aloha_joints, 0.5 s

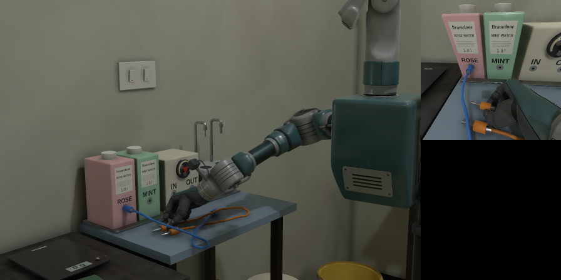R joints 80 26 -105 97 -155 51 -48, 606 82 13, 17 57 -80, 96 -29 -1, 2, tips 17 35 124, 17 61 125, 7 44 69, -10 40 61, -21 40 55. Torso joints 607. Base. Camera -348 1140 511, 59 -78 -18, -80 -60 -1
[1.390, 0.451, -1.836, 1.698, -2.703, 0.882, -0.844, 0.02, 0.017, 0.035, 0.124, 0.017, 0.061, 0.125, 0.007, 0.044, 0.069, -0.010, 0.040, 0.061, -0.021, 0.040, 0.055, 0.607, 0.000, 0.000, 0.000]

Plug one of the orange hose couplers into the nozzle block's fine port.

[1.412, 0.472, -1.834, 1.737, -2.688, 0.912, -0.834, 0.00, 0.019, 0.065, 0.110, 0.021, 0.031, 0.111, 0.007, 0.044, 0.065, -0.009, 0.041, 0.057, -0.021, 0.040, 0.052, 0.607, 0.000, 0.000, 0.000]
